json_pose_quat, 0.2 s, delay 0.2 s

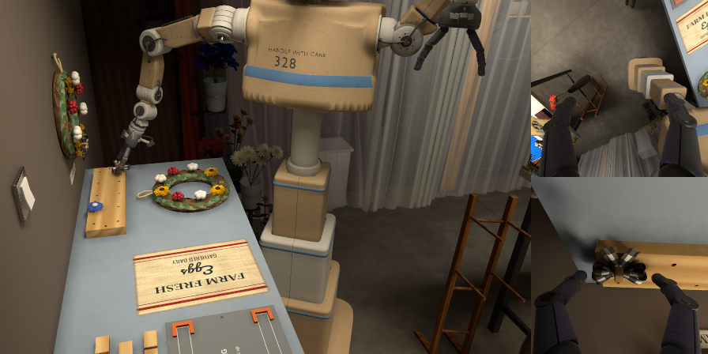R 38 -721 914, 25 -43 -87, 87 49 0, 97, tips 0 -57 146, 0 57 147. L 273 383 1443, 0 0 -100, 0 -100 0, 126, tips 0 75 146, 0 -74 147. Base. Camera 1487 226 1719, -86 -21 -46, -25 97 3
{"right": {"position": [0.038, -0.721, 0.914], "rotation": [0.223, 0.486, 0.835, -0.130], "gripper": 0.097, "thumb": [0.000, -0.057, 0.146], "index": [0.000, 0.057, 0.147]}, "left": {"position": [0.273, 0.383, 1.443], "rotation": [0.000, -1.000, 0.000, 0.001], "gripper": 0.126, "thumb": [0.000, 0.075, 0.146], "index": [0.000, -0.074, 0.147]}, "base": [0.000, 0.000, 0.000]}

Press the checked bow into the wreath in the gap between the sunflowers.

{"right": {"position": [0.037, -0.722, 0.905], "gripper": 0.066, "thumb": [0.000, -0.042, 0.146], "index": [0.000, 0.034, 0.146]}}
